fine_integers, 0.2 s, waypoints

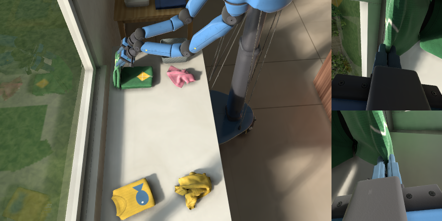R 749 -68 223, 71 -1 -70, 70 -1 71, 8. L 751 46 222, 71 -1 -70, -70 2 -71, 7. Base. Camera 406 1431 1676, 2 -56 -83, -100 3 -5
74901,-6757,22276,17687,17344,7316,809,75134,4589,22248,-17370,17758,-7396,671,0,0,0

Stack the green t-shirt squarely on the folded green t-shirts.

71187,-6781,20136,17472,17127,7524,424,71352,4653,20093,-17086,17450,-7759,628,11,-43,1
